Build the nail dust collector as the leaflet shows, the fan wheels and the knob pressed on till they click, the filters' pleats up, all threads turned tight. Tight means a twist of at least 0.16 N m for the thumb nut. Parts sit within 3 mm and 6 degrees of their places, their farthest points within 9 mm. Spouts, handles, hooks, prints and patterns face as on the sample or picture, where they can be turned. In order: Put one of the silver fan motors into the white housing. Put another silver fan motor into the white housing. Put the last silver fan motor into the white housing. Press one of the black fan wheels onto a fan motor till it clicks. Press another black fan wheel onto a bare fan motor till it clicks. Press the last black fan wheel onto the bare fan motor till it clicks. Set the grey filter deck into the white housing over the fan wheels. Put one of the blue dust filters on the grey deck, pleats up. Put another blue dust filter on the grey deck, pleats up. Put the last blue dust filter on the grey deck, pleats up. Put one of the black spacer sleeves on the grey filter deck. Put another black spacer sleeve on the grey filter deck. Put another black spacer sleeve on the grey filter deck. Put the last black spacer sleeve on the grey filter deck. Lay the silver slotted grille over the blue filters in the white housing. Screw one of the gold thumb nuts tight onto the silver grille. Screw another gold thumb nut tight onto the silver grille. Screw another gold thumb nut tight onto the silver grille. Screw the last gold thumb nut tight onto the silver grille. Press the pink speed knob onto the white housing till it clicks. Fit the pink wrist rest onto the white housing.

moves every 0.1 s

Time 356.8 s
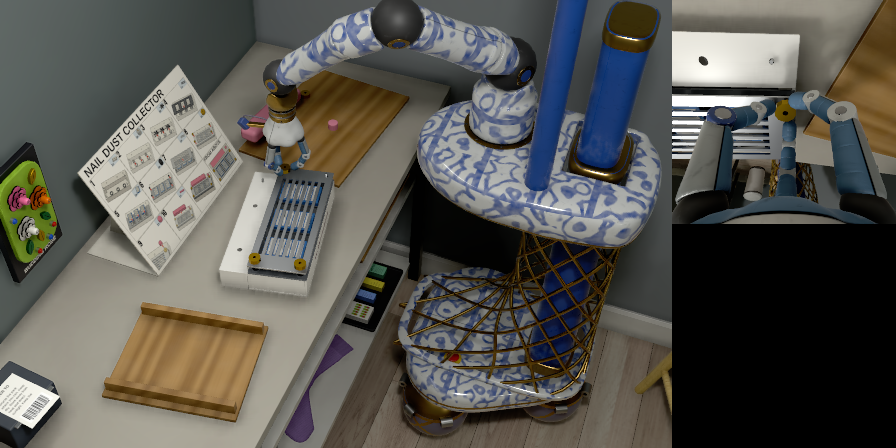C544 R470839640500600500563500578026t500480645i522502645m487516645e529725613

R500498500t500495501i503507501m492499501
R500496500t500495501i501510501m492498501
R501492501i499506501
R501488508500494500500
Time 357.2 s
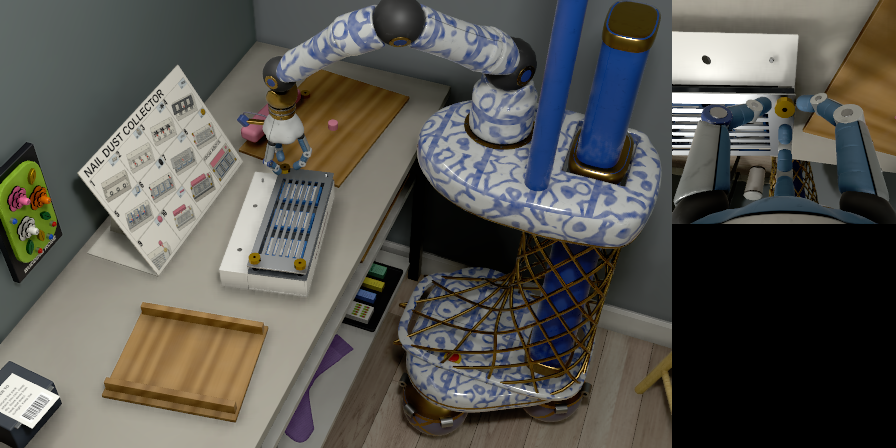C544 R470837640500600500563500578035t500475646i524512646m479514646e529724613

R502485522500482500500i499501500
R503487536500471500500m499499500
R504492547501463499500
R505498550501458499500e493494536
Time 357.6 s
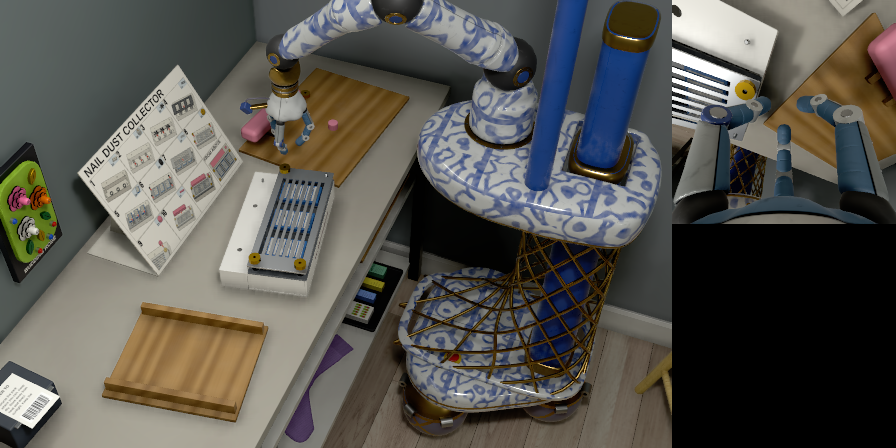C544 R472832656500600500522500598036t500475646i522512646m478513646e529719624

R504500550501457499500e493496537
R504502548501456499500e494498538
R504502547500456500500e496499539
R505502546500457500500e498500538
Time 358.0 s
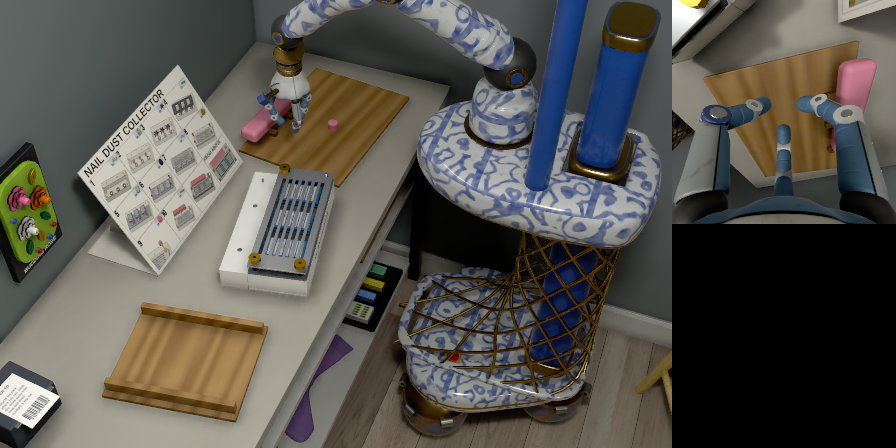C544 R473833676500600499460500591036t500475646i522512646m478513646e526718640

R505502545501457499500e499501538
R504502544501456499500e500502538
R504502544501456499500e501503537
R504502545501457500500e502505537
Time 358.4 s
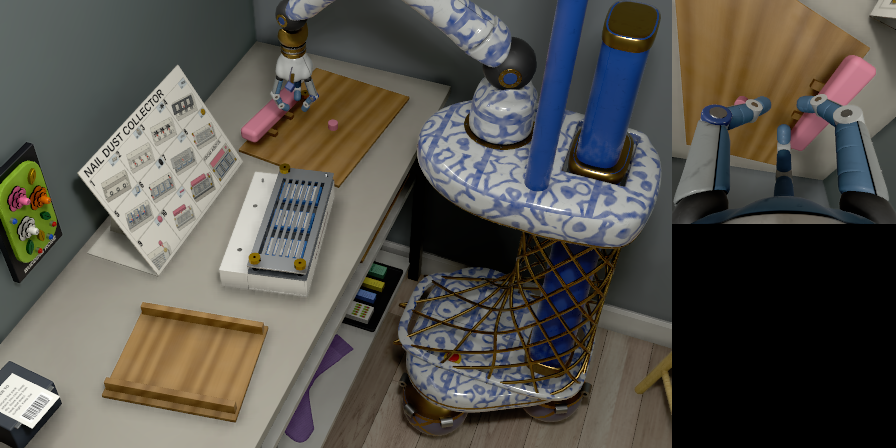C544 R474834692500600500417500556036t500474646i522512646m478513646e526719656

R504502545501457500500
R504503545500456499500
R505504546500456499500
R505505547501457499500
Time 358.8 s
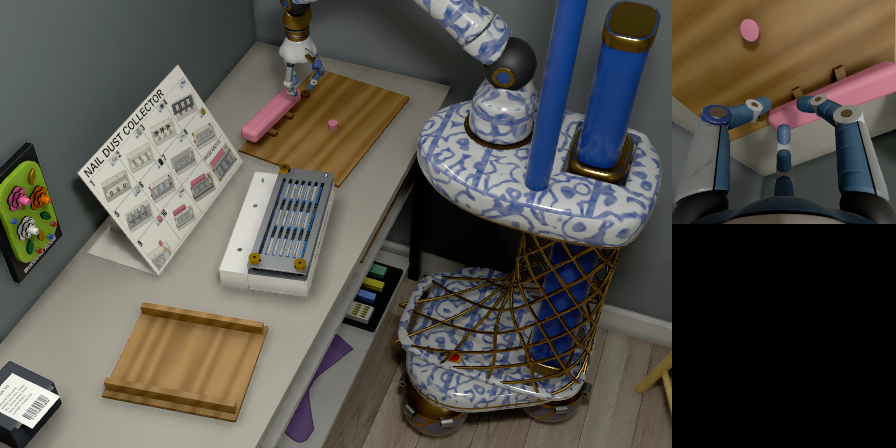C544 R476835714500600499401500488036t500474646i522512646m478513646e528723673

R505508547501459499500
R504511543501463500500
R503515536500469500500
R502516525500476500500
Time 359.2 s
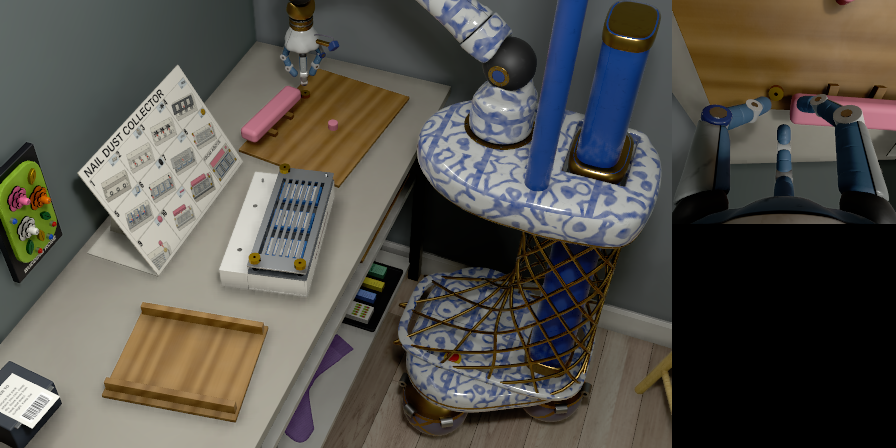C544 R477841731500600499419500441036t500474646i522512646m478513646e530731687

R501516514501483500500
R500512506501490500500
R500506501
hold
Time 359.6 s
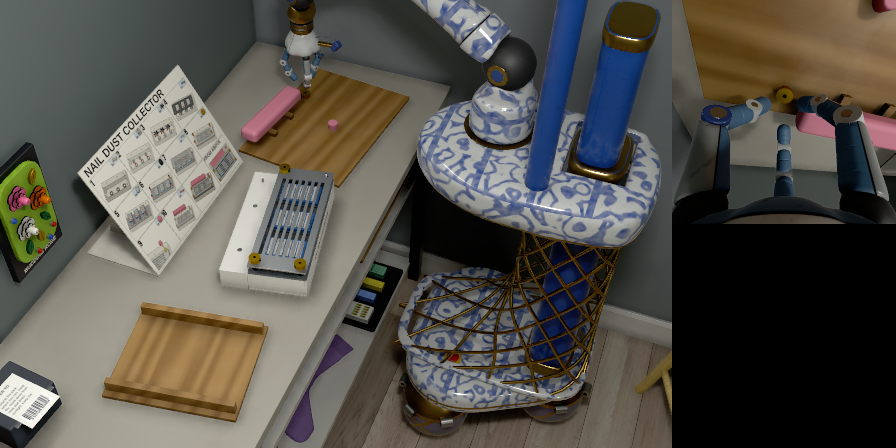C544 R477845734500600500427500431036t500474646i522512646m478513646e529735691

hold
hold
hold
R500504500500498500500
R501509500
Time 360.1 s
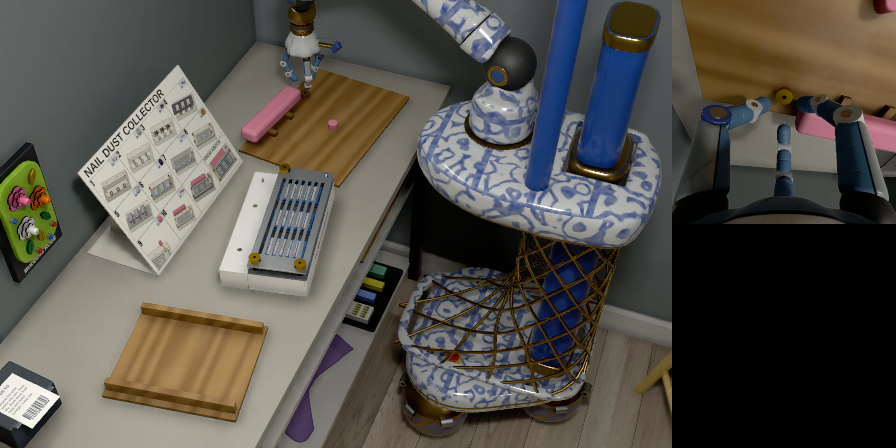C544 R477846733500600500428500430036t500474646i522512646m478513646e529736691

R501511499500498500500
R501510499500498500500
R500510499
R500510500
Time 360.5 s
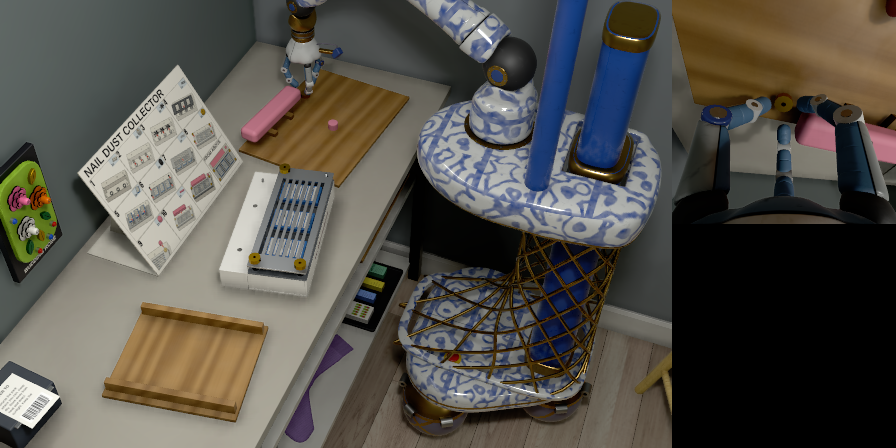C544 R478851733500600500430500429036t500474646i522512646m478513646e529738692

R500511500
R500511500
R500510500
R500508500
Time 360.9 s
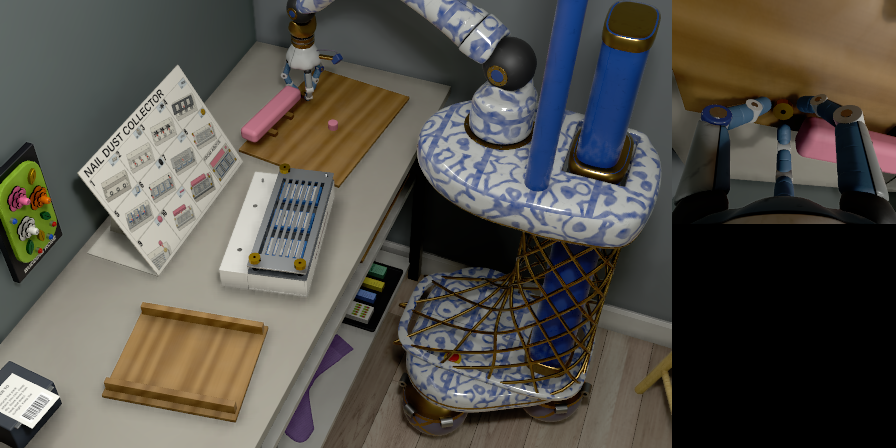C544 R478855733500600500430500429036t500474646i522512646m478513646e528741693

R501506500
R500503500
R500501500
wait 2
Rt500505500i495498500m504498500
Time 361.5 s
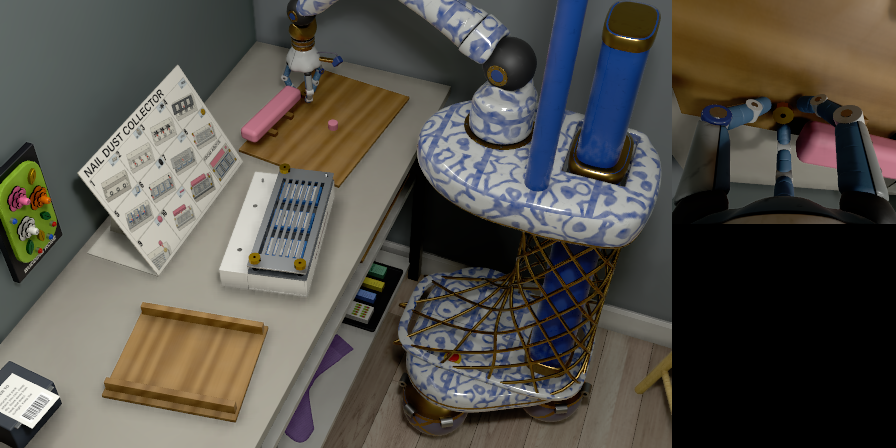C544 R478857733500600500429500429036t500474646i522512646m478513646e527742693

Rt500510500i490495500m509495500
Rt500511500i490495500m510495500
Rt500502499i497498499m503498499
Rt500504497i493496496m507496496
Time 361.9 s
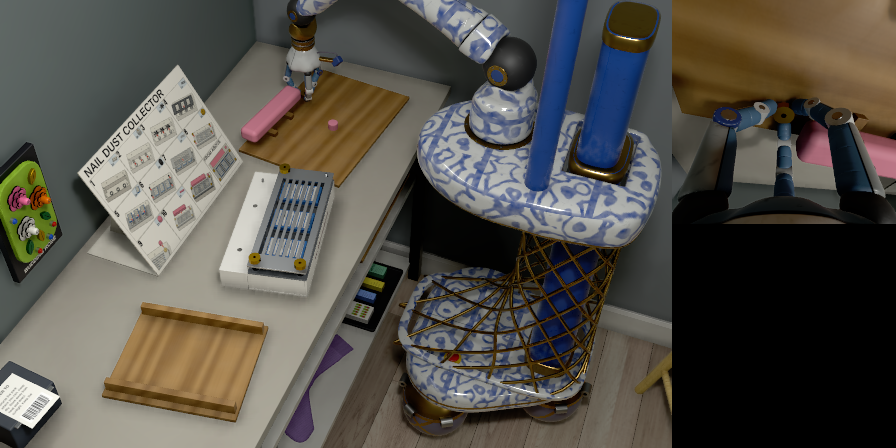C544 R478856733500600500429500429022t500482647i516510647m483510647e527742693

Rt500509495i487492492m513492492
Rt500512494i485492491m515492491
Ri486492492m514492492
R500495500500499500500t500511495m513492493
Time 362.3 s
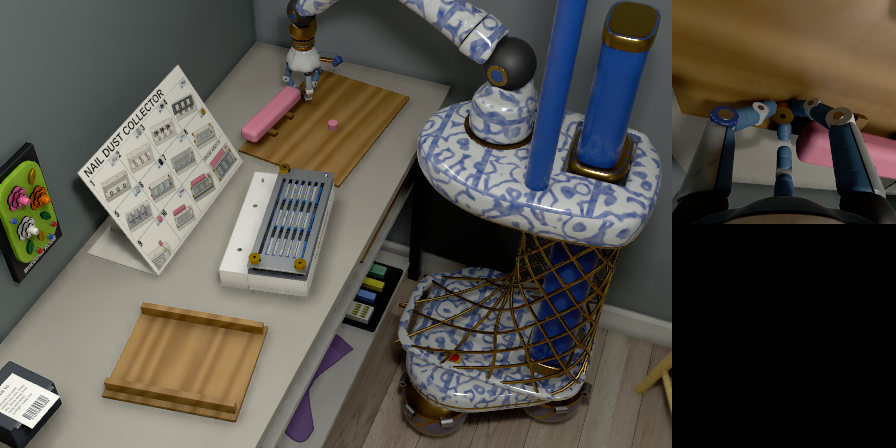C544 R478856733500600500429500429019t500482645i515509645m485509645e527742693

R500487500500498500500i487492493
R501476497500494500500
R502466492500486500500e508473491
R503461482500479500500
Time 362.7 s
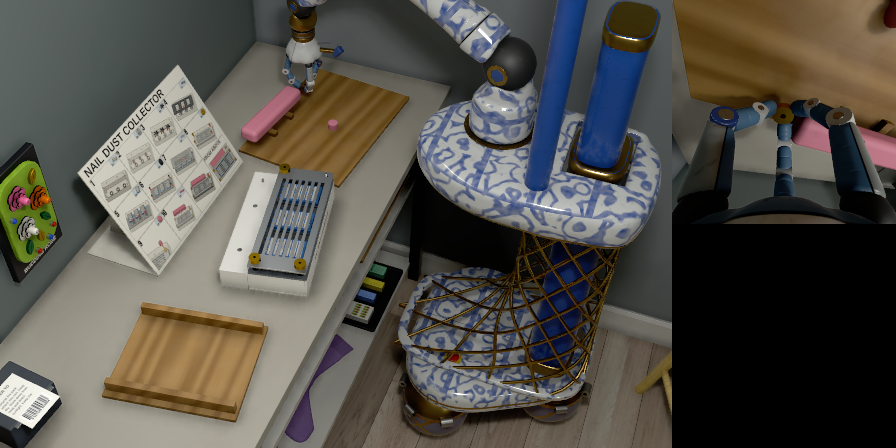C544 R478847732500600500437500422019t500482646i515509646m485509645e530735691

R505464469500474500500
R506471458500471499500
R507480452500470499500
R507488449500469499500
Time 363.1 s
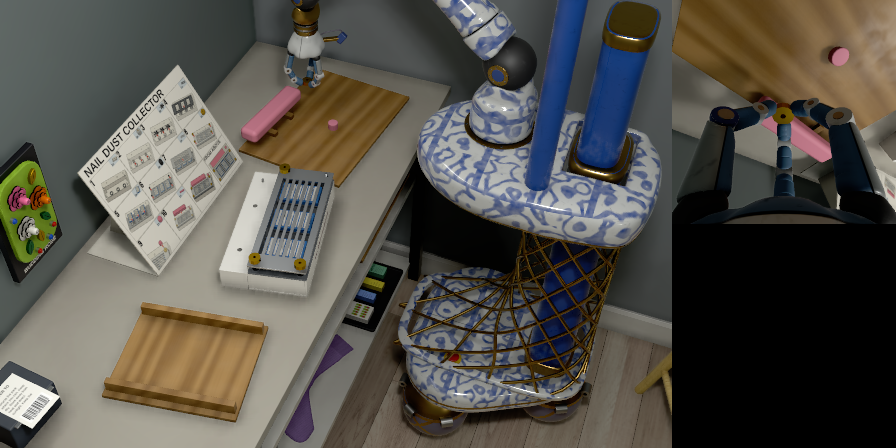C544 R481835716499600501473500404019t500482646i515509646m485509645e536720684

R507493449499469499500
R507496450499469499500m512491493
R507497451500469499500
R507498451500469499500
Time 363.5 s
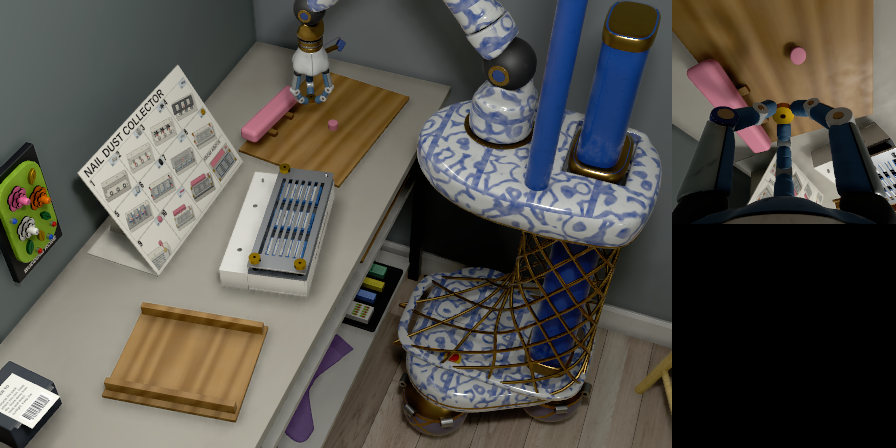C544 R484833695500600501519501402020t500482646i515509646m485509645e540712676

R507498451499470499500
R507497452499470499500
R507497451500469500500
R507497450500469500500
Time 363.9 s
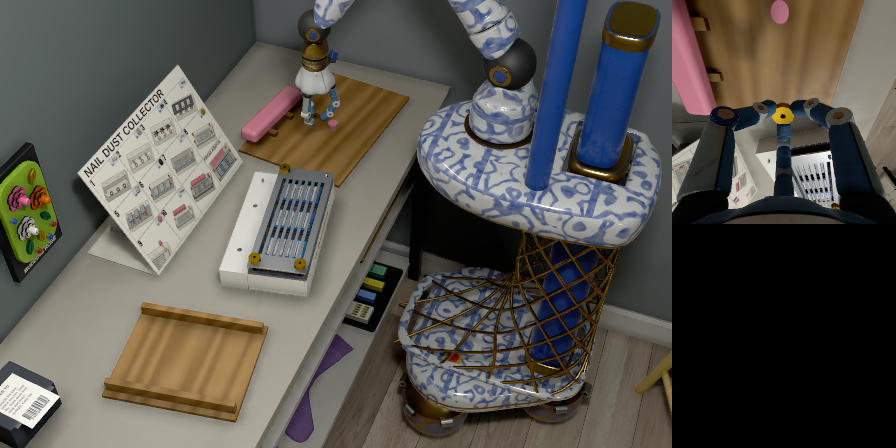C544 R487832677500600500555500417020t500482646i515509646m485509645e542707670

R507497449500469499500
R507498448500470499500i488491493
R508498448499472500500e500495481
R507497453499475500500
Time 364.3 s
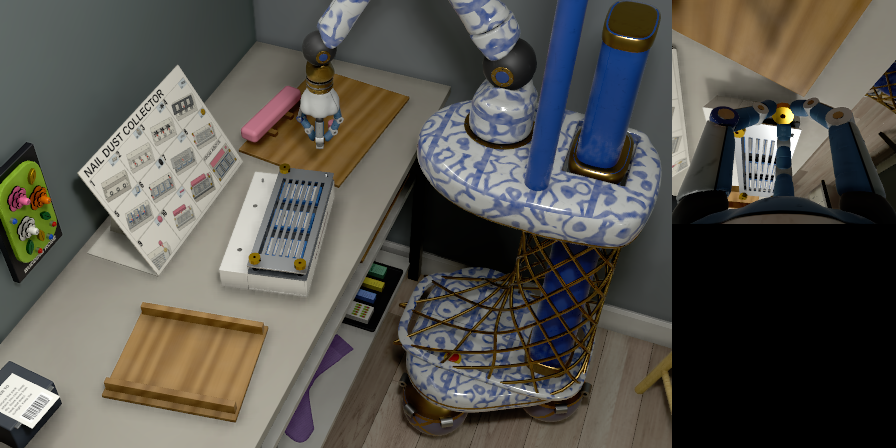C544 R491831653500600500589501454020t500482646i515508646m485509645e542704662

R506497459500480500500
R505498468500485499500
R503499476499489500500
R502499485499493500500
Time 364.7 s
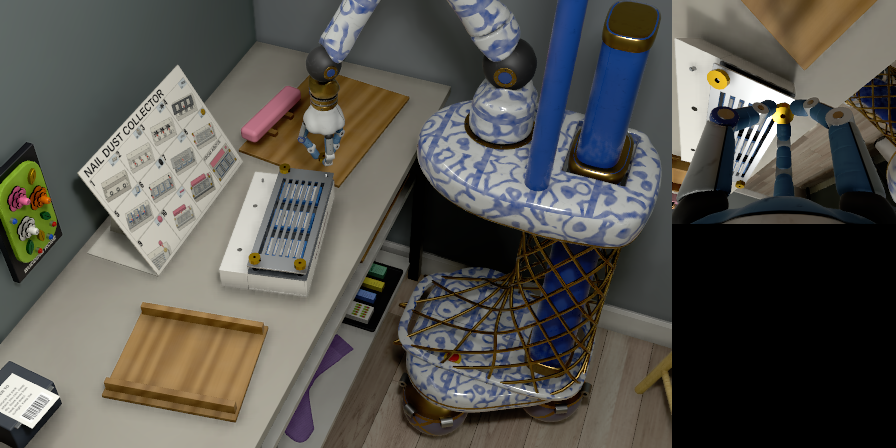C544 R493830638500600500597500476020t500482646i515508646m485509645e542704657

hold
hold
hold
hold
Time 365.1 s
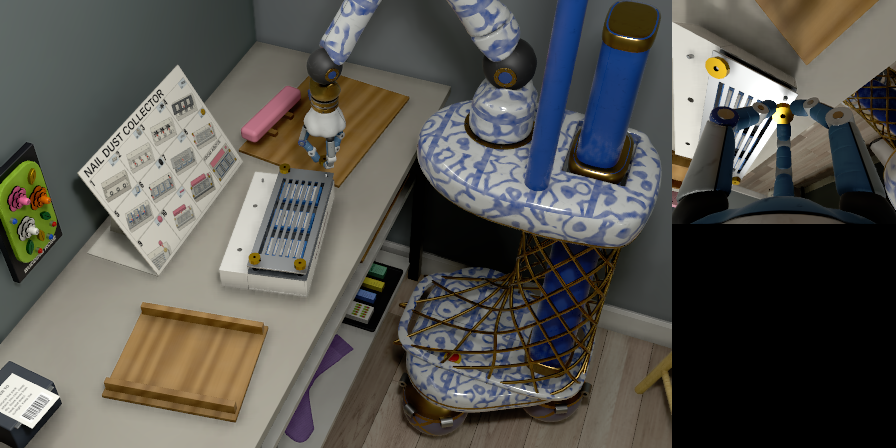C544 R494830637500600500598500479020t500482646i515508646m485509645e542704657

Rm511491493
hold
hold
R502507499
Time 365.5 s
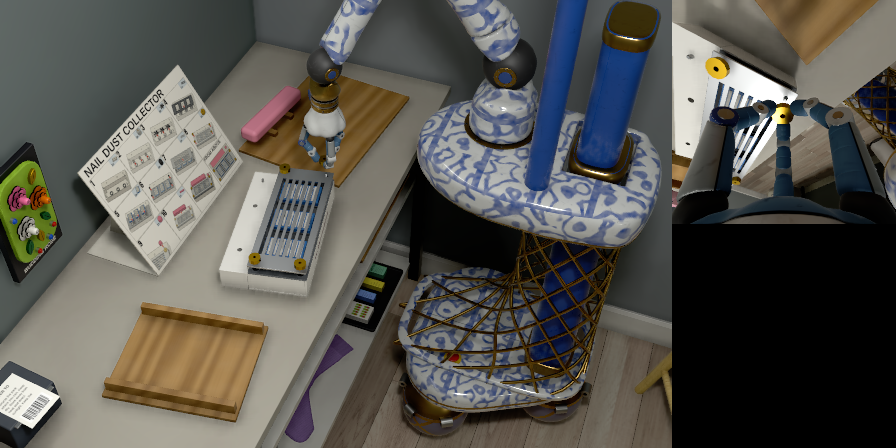C544 R494830637500600500598500479020t500482646i515508645m484508645e542704657

R503514499
R502515499
R501512500
R501508500
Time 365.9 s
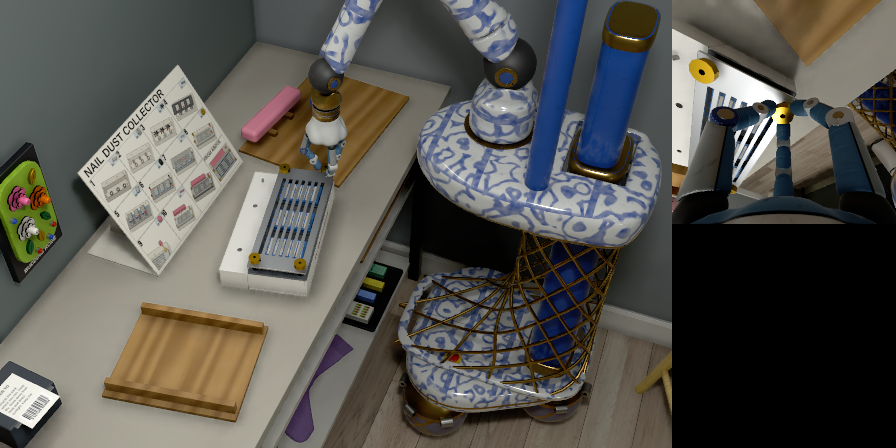C544 R494836636500600500598500479020t500482646i515508645m484508645e538706656

R500506500
R499504500
R500503500
R500503500
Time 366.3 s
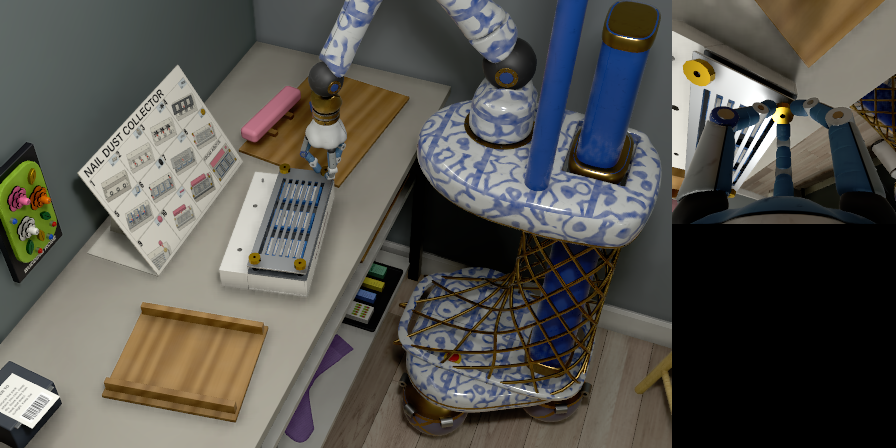C544 R494838636500600500598500479020t500482646i515508645m484508645e537707656

hold
R500502500
R500502500
hold
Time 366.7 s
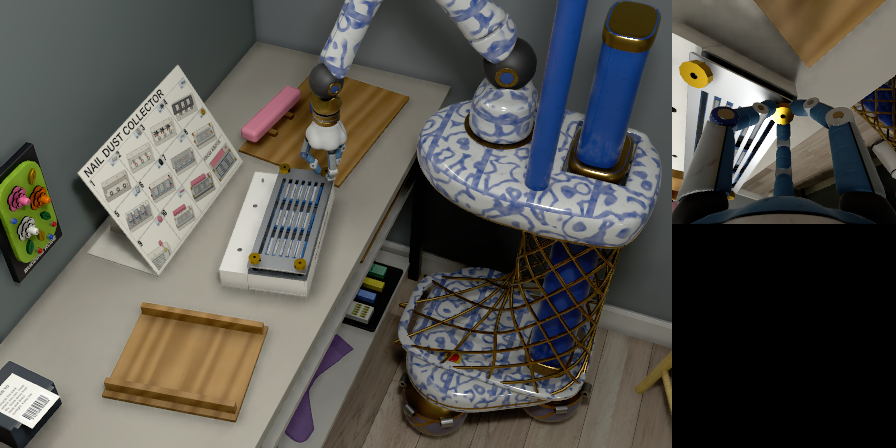C544 R494838636500600500598500479020t500482646i515508646m484508645e536708656

hold
R500500500500524500500
R500500499499549500500
R500500499499559500500
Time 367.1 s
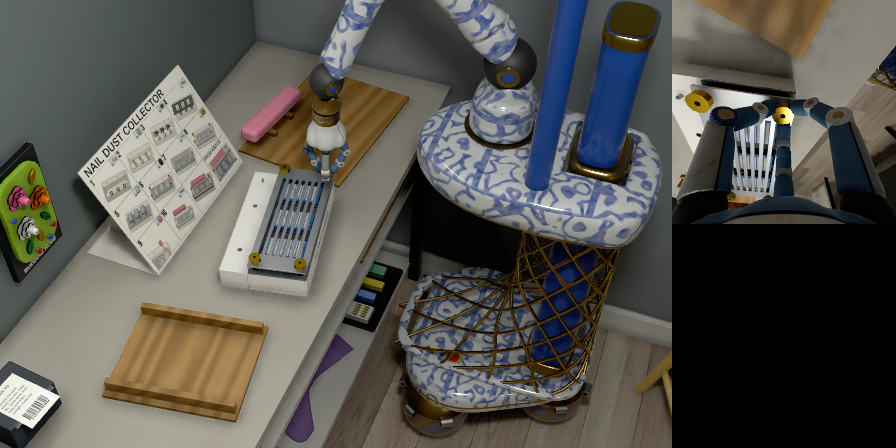C544 R494838636500600500579500438020t500482646i515508645m485508645e536707653

R500500500499560500500t500512494i488491493m510491494
R500500500499560500500
R500500500499560500500e502499478
R500500500499560500500
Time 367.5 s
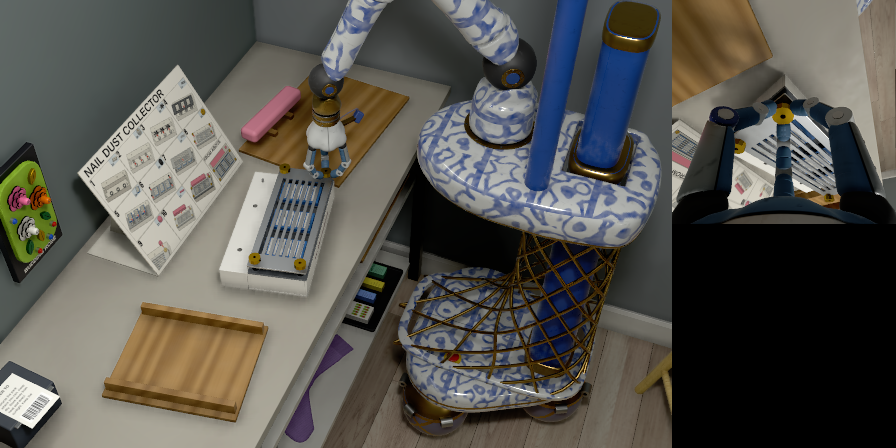C544 R494839636500600500502500400020t500482645i515508645m484508645e537706645

R499500500500560500500
R499500500500560500500
R500500500499559500500
R500500501499559501500
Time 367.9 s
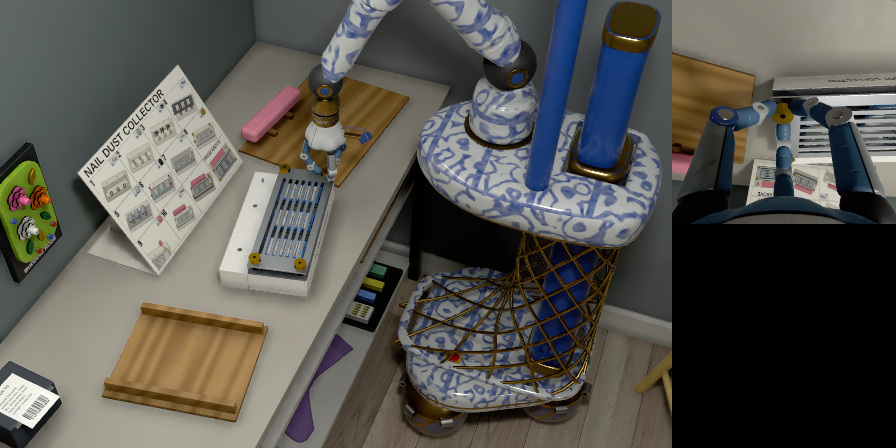C544 R494839636500600500425500434020t500482645i515508646m484508645e538707637

R500500501499560501500
R500500501499560500500
R500500501499560500500
R500500501499560500500e502504477
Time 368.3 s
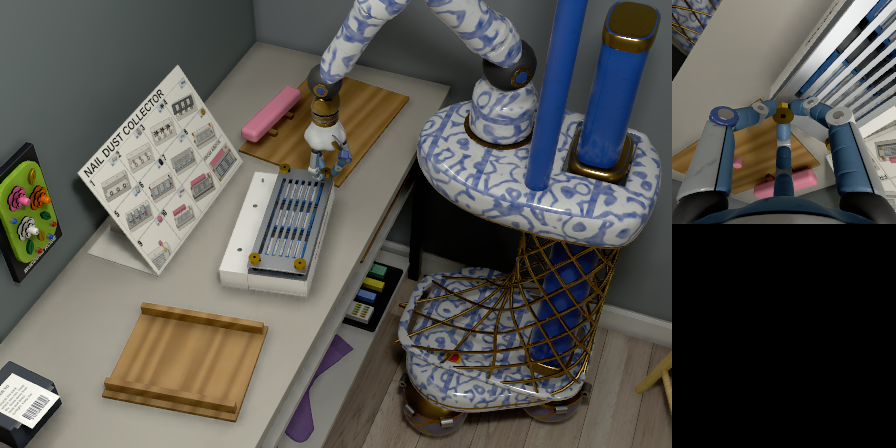C544 R494839636500600500401500516020t500482645i515508646m484509645e539708629

R501500501500560501500
R501500501500560501500
R501500501499560500500
R501500501499559500500
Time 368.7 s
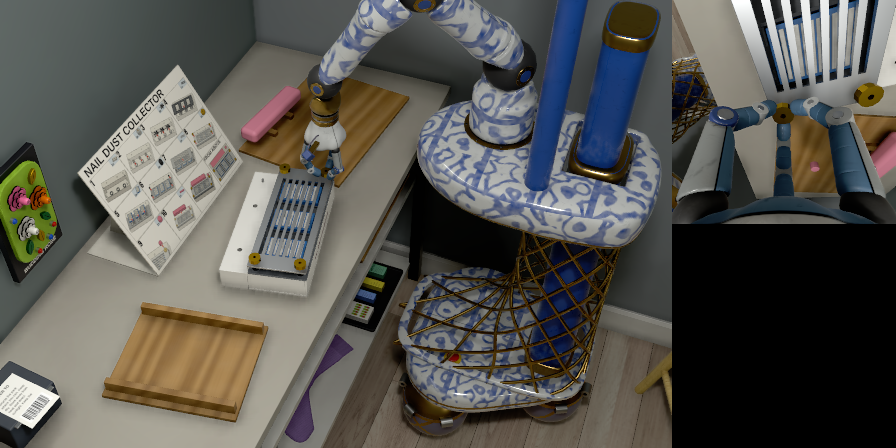C544 R494839636500600500450501587020t500482645i516508646m485508645e539710620

R501500501500559500500
R502500501500560501500
R502500501500560501500
R502500501499560500500i487493493m510490494
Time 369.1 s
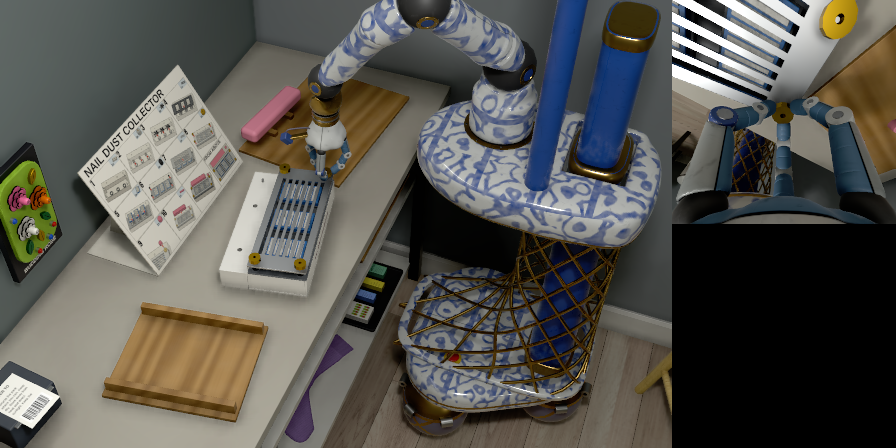C544 R494839636500600500535500594020t500481645i516507646m485508645e541713612

R501500501499556500500
R501500501500535500500e502509485
R501500500501513500500
hold
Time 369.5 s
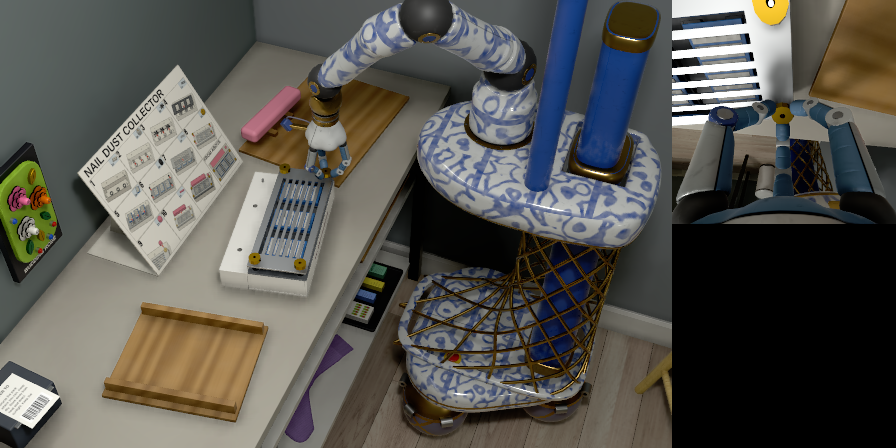C544 R494839636500600500570500571020t500481645i515508646m484507645e541717606

R501500500500500500500
R501500500500504500500t500509496i491494495m508493496
R501500500500525500500t500503499i497498499m503498499
R502500500499547500500t500499500i501500500m499500500
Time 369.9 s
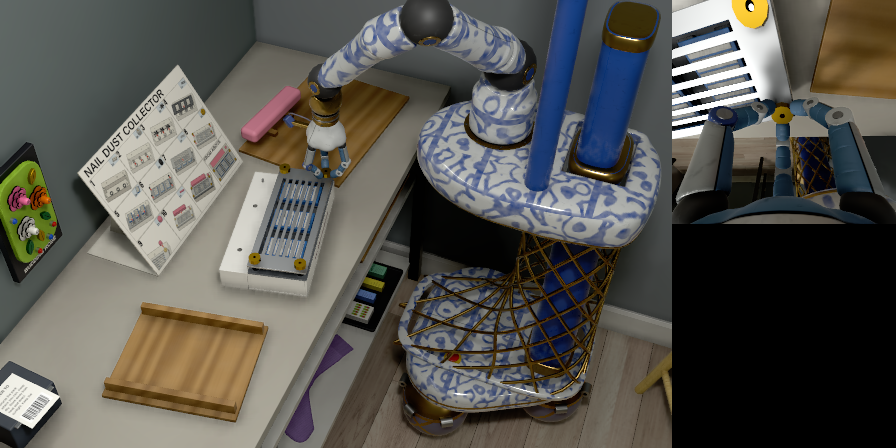C544 R494839636500600500586500552021t500480646i516508646m484508646e541718604

R502500500499558501500t500499500i501501500m499501500
R501500500500553501500t500499500i501502500m498501500
R500501500500512500500t500499500i502502500m498501500
R499501501500466499500t500498499i503502500m497501500e497495508
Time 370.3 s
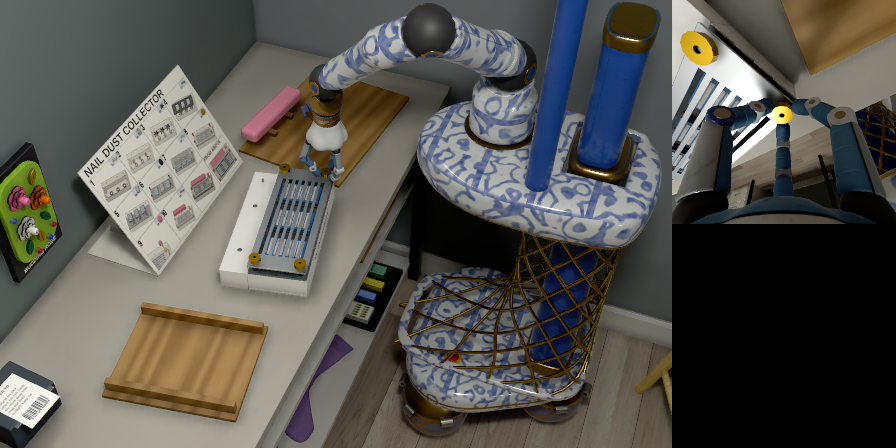C544 R494839636500600500599500514026t500478646i517509646m482509646e542721600

R499500501501443499500t500497499
R500499500501439500500m498501500
R500499500501439500500t500499500i502502500m498501500
R499500501500439499500t500500501i503502501m498502501
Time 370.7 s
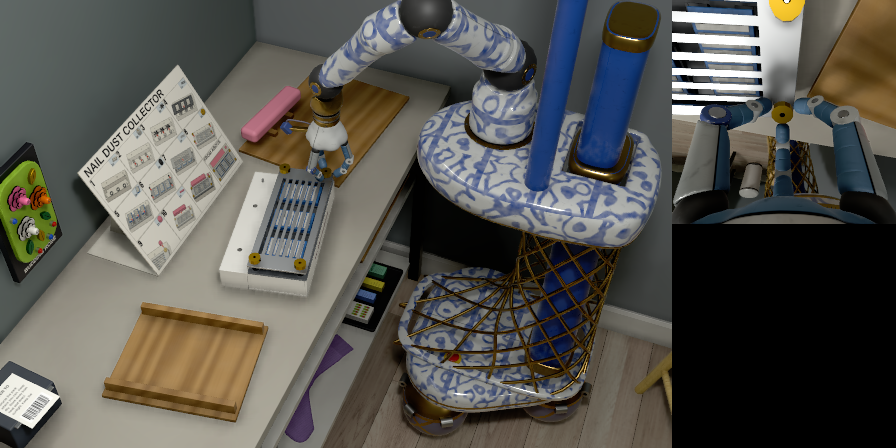C544 R494839636500600500552500585031t500475645i520511646m479510646e541716607

R499500500500438499500t500499501m498502501e497490520
R499499500501438500500m499502501
R500499499501439500500i501501500
R500500500500439500500
